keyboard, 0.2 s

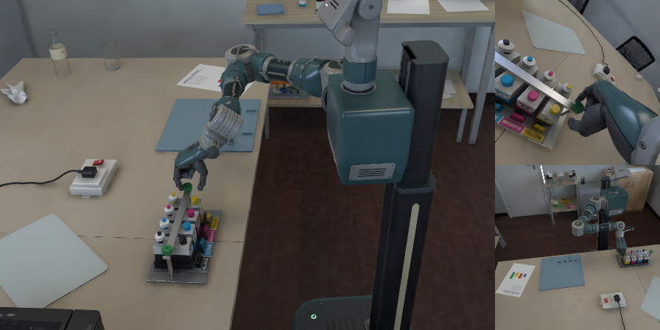R -197 909 1216, -1 100 0, -99 0 10, 20, tips 16 25 124, 17 76 127, 6 43 75, -10 40 66, -21 39 60. Base. Camera 1768, -3 57 82, 100 5 0

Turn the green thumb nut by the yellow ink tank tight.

> d7 w15 x3 B 0 0 -0.1
